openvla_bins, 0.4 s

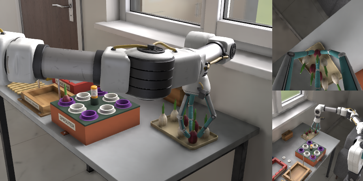R 183 137 1151, 0 92 38, -89 -18 42, 26, tips 0 -20 200, 16 9 200, -17 10 200. Base. Camera 605, 0 -92 -38

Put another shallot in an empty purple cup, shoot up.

128 128 128 128 128 128 11 128 133 126 122 124 125 134 124 125 128 128 128
